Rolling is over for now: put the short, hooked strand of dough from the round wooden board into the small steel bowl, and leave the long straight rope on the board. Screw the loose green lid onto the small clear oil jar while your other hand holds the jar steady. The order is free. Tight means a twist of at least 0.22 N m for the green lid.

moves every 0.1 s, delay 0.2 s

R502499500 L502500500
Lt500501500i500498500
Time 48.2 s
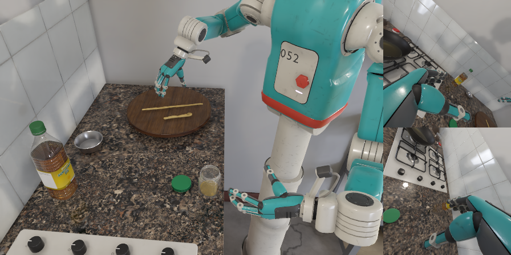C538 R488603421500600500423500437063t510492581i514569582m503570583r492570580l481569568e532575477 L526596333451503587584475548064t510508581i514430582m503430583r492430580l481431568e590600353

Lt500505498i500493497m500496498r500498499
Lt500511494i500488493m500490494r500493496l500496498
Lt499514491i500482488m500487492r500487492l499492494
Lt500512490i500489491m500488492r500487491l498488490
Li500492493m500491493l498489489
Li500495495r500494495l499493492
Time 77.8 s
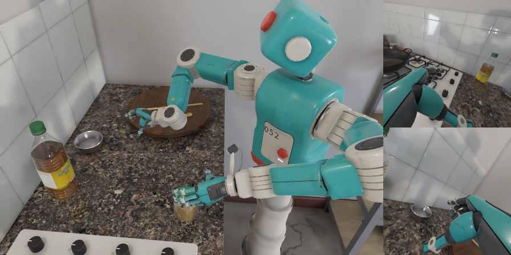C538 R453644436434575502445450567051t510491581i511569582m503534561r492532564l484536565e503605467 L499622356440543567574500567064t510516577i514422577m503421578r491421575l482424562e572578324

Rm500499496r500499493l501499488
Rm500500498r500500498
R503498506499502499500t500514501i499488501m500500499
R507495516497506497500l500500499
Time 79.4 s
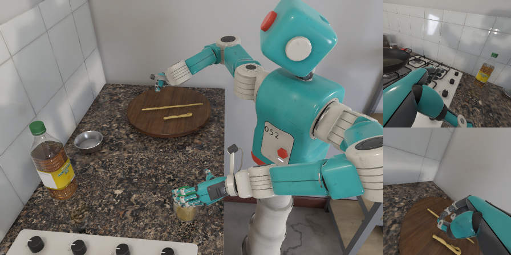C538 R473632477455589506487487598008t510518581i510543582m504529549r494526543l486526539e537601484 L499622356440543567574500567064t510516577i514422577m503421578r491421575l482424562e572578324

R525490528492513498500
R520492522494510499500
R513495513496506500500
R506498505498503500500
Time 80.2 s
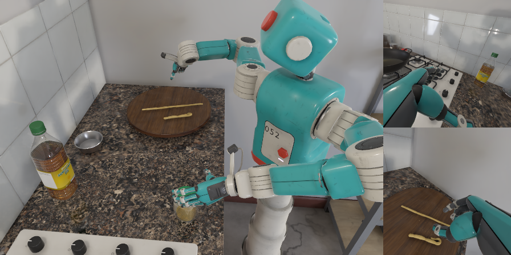C538 R484628490459591503508500600015t510513582i510548582m504529549r494526544l486525540e548602484 L499622356440543567574500567064t510516577i514422577m503421578r491421575l482424562e571578324

R502503500e499500500 L503503500e499502501
R502508500e499502500 L502509500e499508501
R502515500e499507499 L501515500e499515500
R501521499e499511499 L501521499e498521499
R501526499e499513499 L501526499e497525498
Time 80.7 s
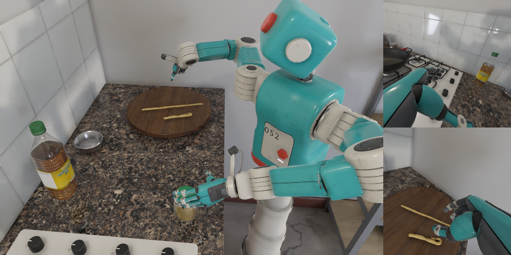C538 R484630491459591503508500600015t510513582i510548582m504529549r494526544l486525540e548602483 L500624356440543567574500567064t510516577i514422577m503421578r491421575l482424562e571580324

R502526500e499514499 L502526500e497525498
R502521500e499514499 L502521500e498521499
R502517500e499514499 L502518500e499517500
R502518500e498515499 L502519500e499518500
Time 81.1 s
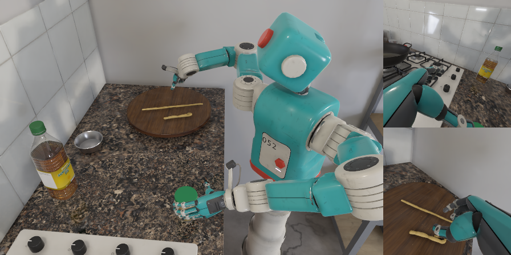C538 R483640490459591503508500600015t510513582i510548582m504529549r494526544l486525540e548608483 L499635356440543567574500567064t510516577i514422577m503421578r491421575l482424562e570590323

R502520500e498515498 L502520500500501499500e499520500
R501520500501500500500e498516498 L501520500e499521499
R501519500e498516498 L501520500500500500500e499520500
R501520500500500500500e499517498 L502520500e498521500
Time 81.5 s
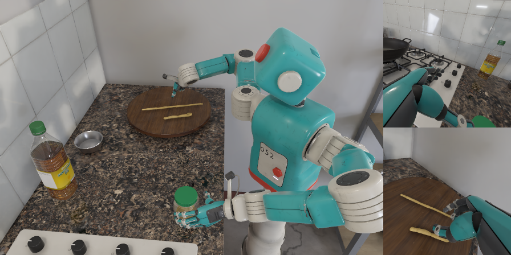C538 R484649490459591503508500600015t510513582i510548582m504529549r494526544l486525540e549614482 L500643356440544567575500566064t510516577i514422577m503421578r491421575l482424562e570598323

R502522500e499517498 L502522500e498522499
R502521500e499515498 L502521500e498521499
R502520500e499514498 L502520500e498520500
R502517500e499513497 L501517500e499517500
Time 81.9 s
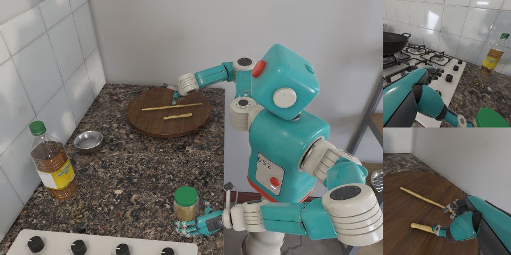C538 R484658491459591503508500600015t510513582i510548582m504529549r494526544l486525540e548621481 L500652356440544567575500566064t510516577i514422577m503421578r491421575l482424562e569606323

R502512500e499511497 L501512500e501514501
R502506500e498503497 L502505500
hold
hold
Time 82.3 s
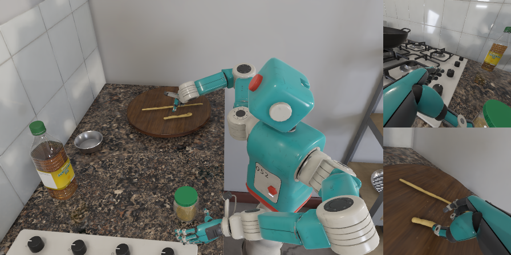C538 R484665491459591503508500600015t510513582i510548582m504529549r494526544l486525540e549626480 L499660356440544567575500566064t510516577i514422577m503421578r491421575l482424562e569614323

hold
hold
R499510499500498500500
R497521499500497500500
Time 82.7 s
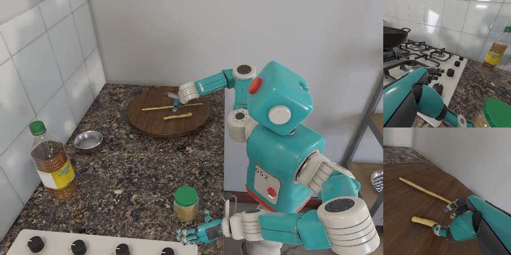C538 R484666491459591503508500600015t510513582i510548582m504529549r494526544l486525540e549626480 L500660356440544567575500566064t510516577i514422577m503421578r491421575l482424562e570614323

R496523500
R497519500
R499511500
hold
